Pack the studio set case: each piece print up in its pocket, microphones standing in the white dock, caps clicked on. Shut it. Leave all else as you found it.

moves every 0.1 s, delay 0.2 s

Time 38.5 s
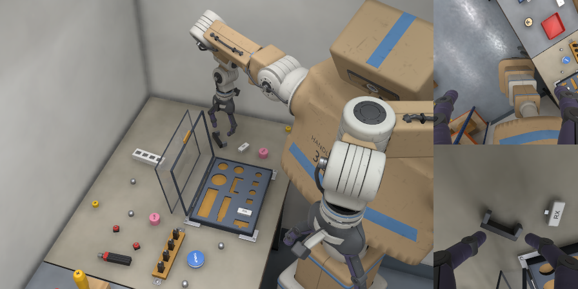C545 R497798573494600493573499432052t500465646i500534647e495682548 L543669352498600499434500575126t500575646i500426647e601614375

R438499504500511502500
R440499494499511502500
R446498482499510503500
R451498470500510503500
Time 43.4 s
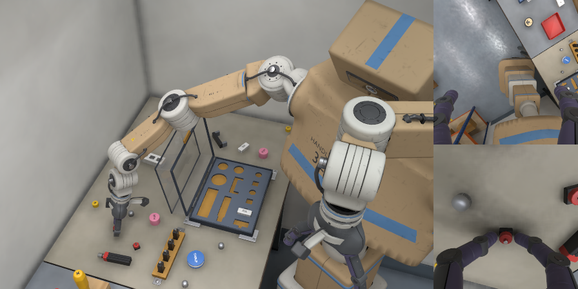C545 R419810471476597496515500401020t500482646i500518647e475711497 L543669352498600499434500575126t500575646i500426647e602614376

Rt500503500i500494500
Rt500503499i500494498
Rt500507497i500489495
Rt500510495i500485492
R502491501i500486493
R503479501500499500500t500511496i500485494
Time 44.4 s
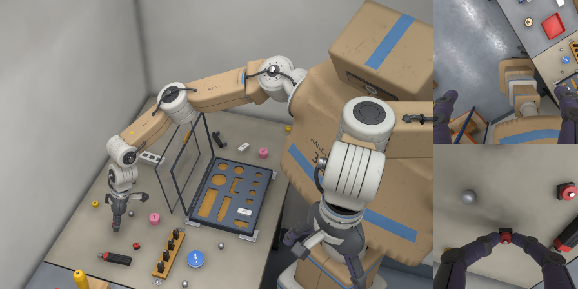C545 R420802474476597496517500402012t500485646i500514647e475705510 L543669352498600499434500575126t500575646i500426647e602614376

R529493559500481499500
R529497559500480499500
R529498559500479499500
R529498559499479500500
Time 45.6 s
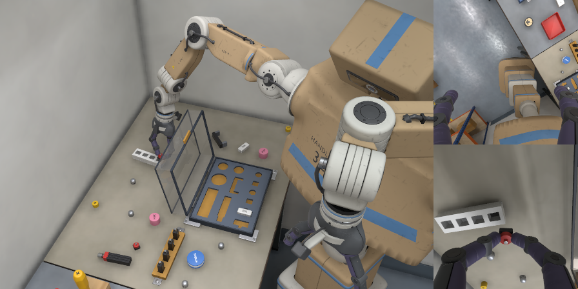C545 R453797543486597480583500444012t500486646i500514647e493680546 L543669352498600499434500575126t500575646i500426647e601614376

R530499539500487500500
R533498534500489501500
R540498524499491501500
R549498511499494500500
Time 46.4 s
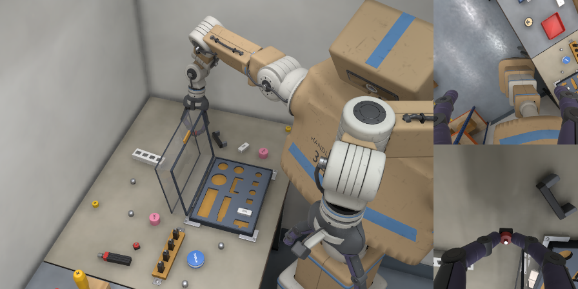C545 R484797566493597477595500470012t500486646i500514647e495683548 L544669352498600499434500575126t500575646i500426647e601615376

R553498464
R547499457499500500500
R542499451
R538499446
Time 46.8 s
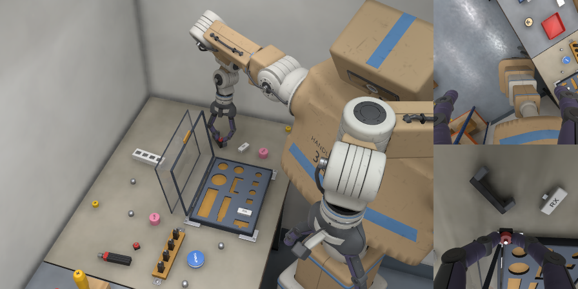C545 R507797553493597478595500470012t500486646i500514647e495681548 L544669352498600499434500575126t500575646i500426647e601615376

R535499444
R534500446
R531502450
R527505457
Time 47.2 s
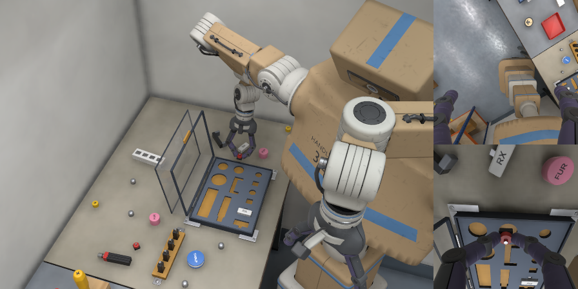C545 R522797532492597477595500470012t500486646i500514647e496686548 L543670352498600499434500575126t500575646i500426647e601615376

R520510468
R511514482
R505513493
hold
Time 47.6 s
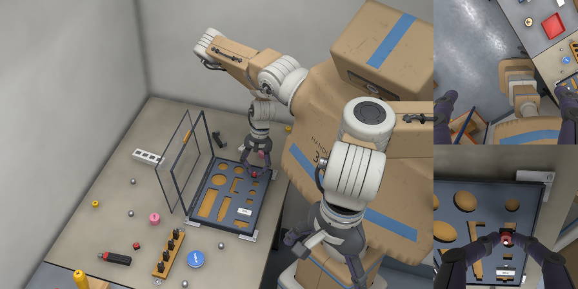C545 R531800516493597477595500470012t500486646i500514647e498699547 L544669352498600499434500575126t500575646i500426647e601615376

hold
hold
hold
hold
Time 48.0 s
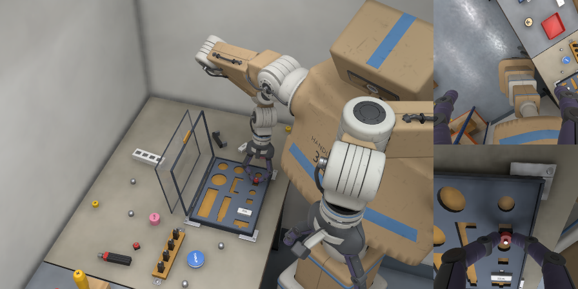C545 R532803515493597477595500470012t500486646i500514647e498700546 L544670352498600499434500575126t500575646i500426647e601615376

R501499500
R500500500
hold
R501499500
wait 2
R501501500
R500503500
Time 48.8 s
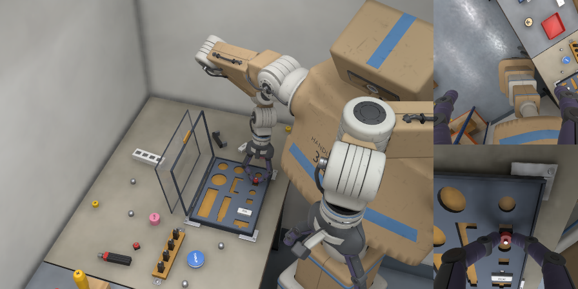C545 R532803515493597477595500470012t500486646i500514647e498700546 L543670352498600499434500575126t500575646i500426647e601615376

R500504500
R501503500
R502502499
R502501499
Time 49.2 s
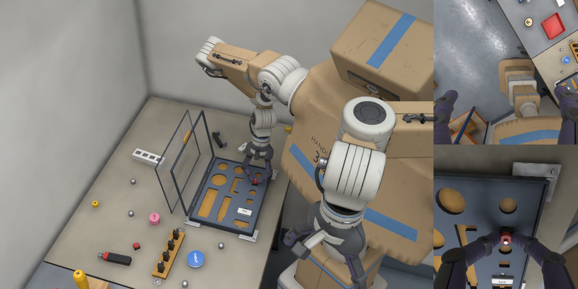C545 R531805515493597477595500470012t500486646i500514647e498701546 L543669352498600499434500575126t500575646i500426647e601615376

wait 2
Rt500508497i500488496
Rt500503499i500496499
Rt500499500i500501500
Rt500497500i500503500
Rt500495500i500505500
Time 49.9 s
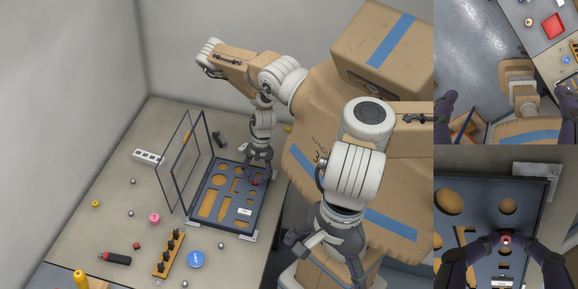C545 R531806515493597477595500470014t500484646i500515647e498702546 L543669352498600499434500575126t500575646i500426647e601615376

Rt500483499i500518499
Rt500483500i500522499
Rt500488500i500521499
R501499500i500507500
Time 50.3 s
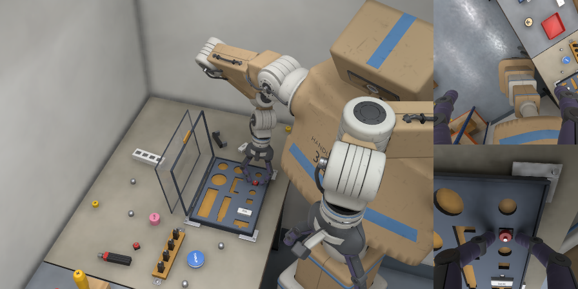C545 R531806515493597477595500470042t500470646i500529646e498702546 L543669352498600499434500575126t500575646i500426647e601615376

Ri500501501
Ri500499501
R502496500
R501492500
R501489500i500499500
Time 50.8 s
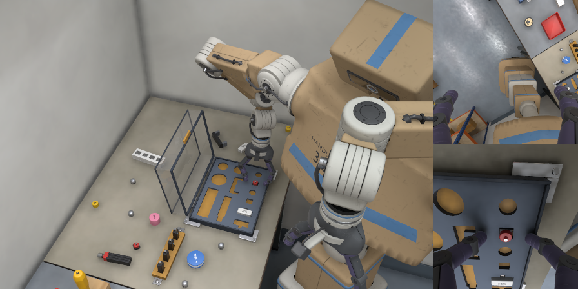C545 R531806515493597477595500470051t500466646i500534646e498701546 L543670352498600499434500575126t500575646i500426647e601615376

R501487501
R499485508
R496485519
R492488536500504500500
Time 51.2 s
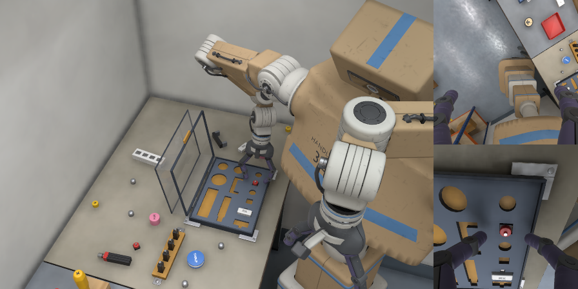C545 R531801515493597477595500470050t500466646i500533647e498697547 L543669352498600499434500575126t500575646i500426647e601615376

R489493549501508500500
R487497558501514500500
R484498561501520500500
R483499561502524499500
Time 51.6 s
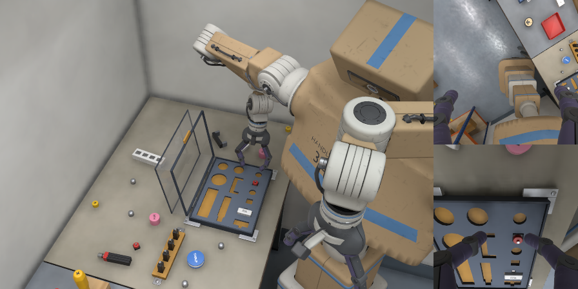C545 R527798531491597478593500463050t500466646i500533647e497690548 L543669352498600499434500575126t500575646i500426647e601615376

R479499560502526499500
R472499555502526499500
R464498550502527499500
R456498541502527499500
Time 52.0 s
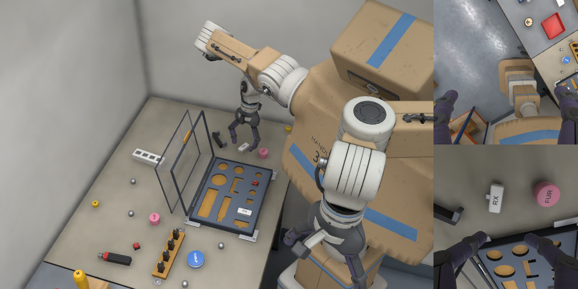C545 R518798556487598483575499434050t500466646i500533647e498689549 L544669352498600499434500575126t500575646i500426647e601615376

R449499532502526499500
R443499526502526499500
R442498520502526499500
R439497516502527498500
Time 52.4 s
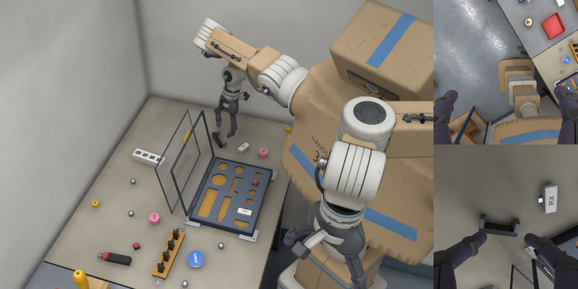C545 R499798572484598490546499411050t500466646i500533647e496686548 L543669352498600499434500575126t500575646i500426647e601615376

R437498510501527498500
R438498499501526498500
R441498487501526499500
R444498473501526499500
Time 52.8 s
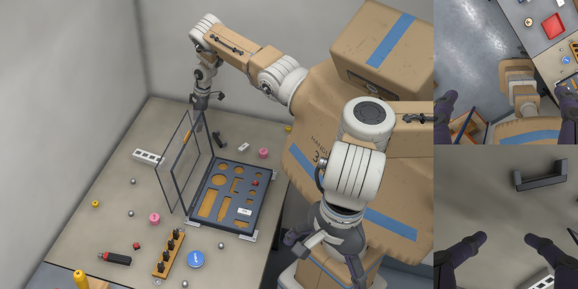C545 R473798578485599497511499401050t500466646i500533647e494683547 L543669352498600499434500575126t500575646i500426647e601615376

R450498462501525498500
R458498453500522498500
R464498450500519498500
R472501454500512499500
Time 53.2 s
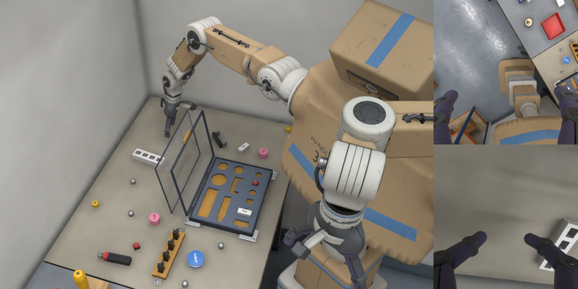C545 R450798566487599503474499403050t500466646i500533647e491684544 L543669352498600499434500575126t500575646i500426647e601614376

R477504460500507499500
R486509474
R494511486
R499508494501500500500
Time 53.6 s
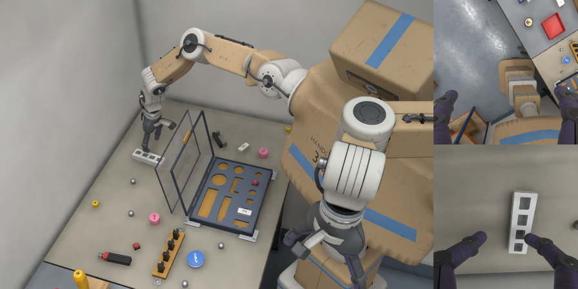C545 R438799549489599504459499409050t500466646i500533647e487693539 L543669352498600499434500575126t500575646i500426647e601614376

hold
hold
hold
hold
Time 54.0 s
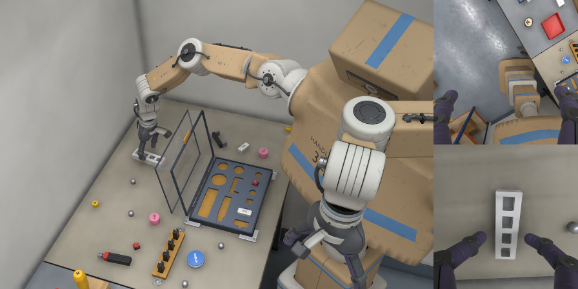C545 R437803547490599505459500409050t500466646i500533647e487695537 L543669352498600499434500575126t500575646i500426647e602614376

hold
hold
R502497500
hold
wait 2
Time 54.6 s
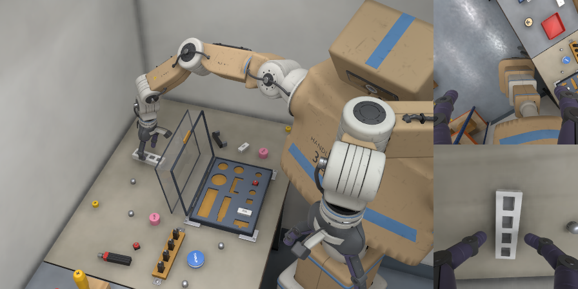C545 R437802547489599505459500409050t500466646i500533647e487695537 L543669352498600499434500575126t500575646i500426647e601614376

R502503499
R501508498500501501500
R501511499
R501510500
R502508500500500500500
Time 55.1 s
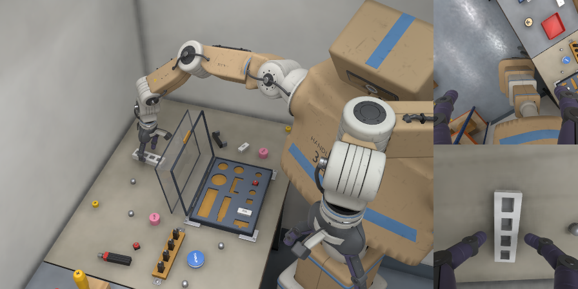C545 R437806546489599505458500409050t500466646i500533647e486698536 L543669352498600499434500575126t500575646i500426647e601614376

R502506499
hold
hold
hold
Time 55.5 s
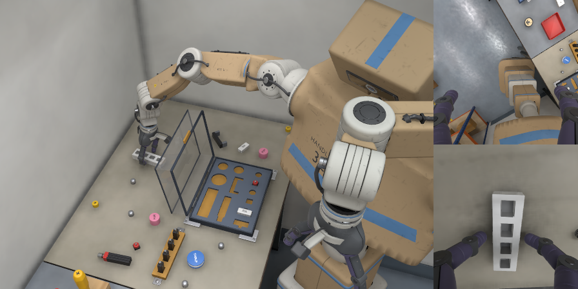C545 R437809546489599505458500409050t500466646i500533647e486702534 L543669352498600499434500575126t500575646i500426647e601614376

R502498500t500512500i500488500
hold
Rt500512500i500488500
Rt500503499i500496499
Rt500511496i500484494
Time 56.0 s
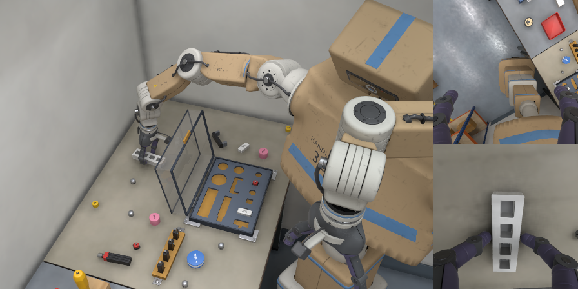C545 R437809546489599505458500409033t500475646i500525647e486702534 L543669352498600499434500575126t500575646i500426647e601614376

Rt500519492i500472488
Rt500523490i500466484
Ri500467485
R502490500t500524490i500466484
R502478500
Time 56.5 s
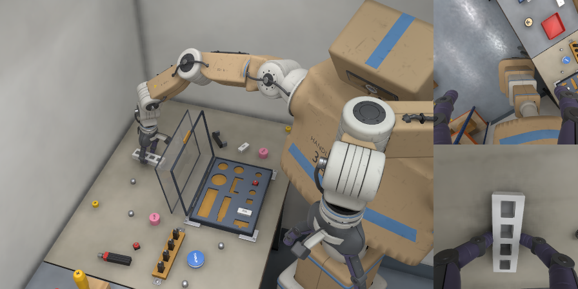C545 R437809546489599505458500409029t500477645i500523646e486702534 L543669352498600499434500575126t500575646i500426647e601614376

R501464495499499498500t500523491
R500453487497497495500
R496454472496494493500
R493465455497490492500
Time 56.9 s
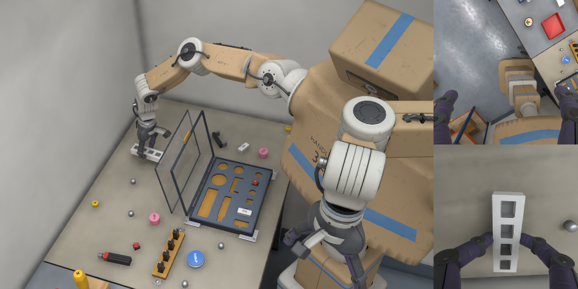C545 R436797544492600503460500408029t500477645i500524646e486692538 L544669352498600499434500575126t500575646i500426647e602614376

R490480441498486493500
R489491434499483496500e479511466
R489496433500482499500
R489497434500481500500
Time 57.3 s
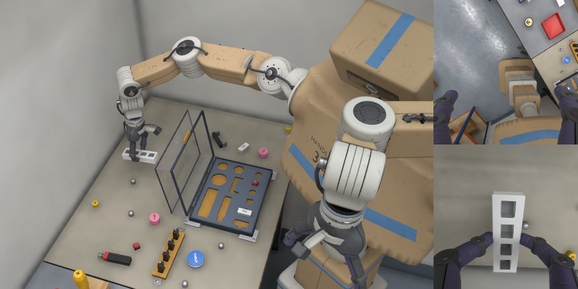C545 R432788523500600500477500403029t500478645i500524646e480693529 L543670352499600499434500575126t500575646i500426647e601614376

R491498435500481500500
R493498435500481500500
R498498435500481500500
R505498434500481500500
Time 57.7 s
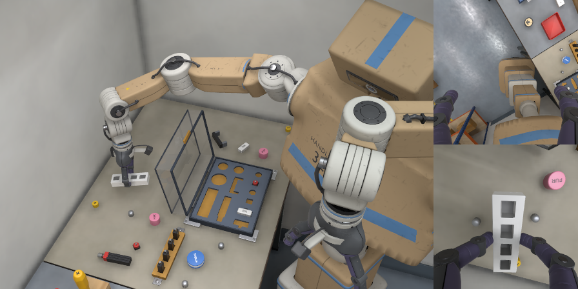C545 R427787496500600500503500400029t500478645i500524646e474697514 L543669352498600499434500575126t500575646i500426647e602614376

R517497438500481500500
R531497445500481500500
R544498452499481501500e499499498
R553498462499481500500e499494503
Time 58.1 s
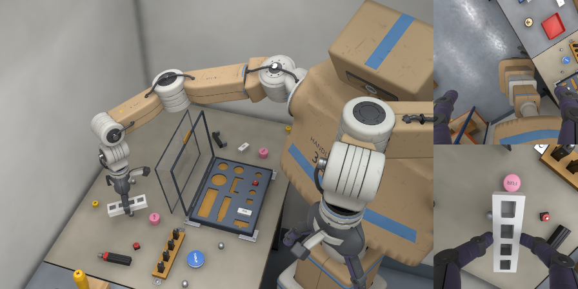C545 R433787471500600500530500405029t500478645i500524646e471699502 L543669352498600499434500575126t500575646i500426647e602614376

R560498471499482499500e499492504
R564498477500481499500e498493499
R565499483500482499500e499497498
R566499488500482499500e498497494
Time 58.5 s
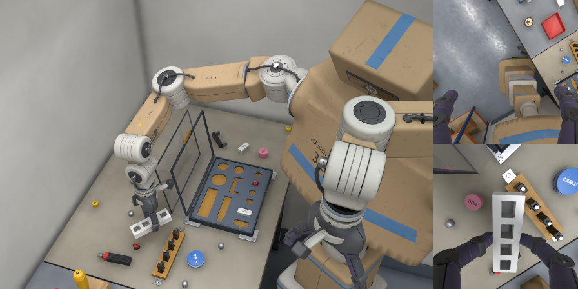C545 R456787457499600500555500417029t500478645i500524646e471696504 L543669352498600499434500575126t500575646i500426647e602614376

R566499498500481499500e499499496
R564499511500481499500e500499501
R559499526500481498500e502498510
R551499540500482498500e505498522
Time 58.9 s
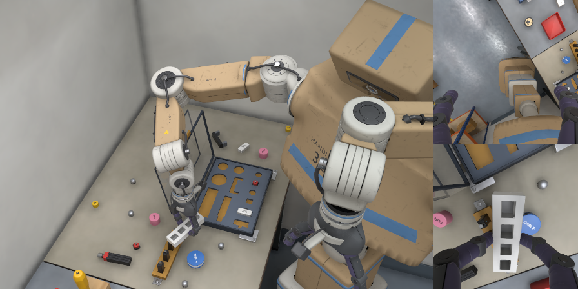C545 R482787456499600499575501434029t500478645i500524646e470696503 L543669352499600499434500575126t500575646i500426647e601614376

R540499552500482499500
R526499559499483500500
R509501562497484500500
R489504558495488501500
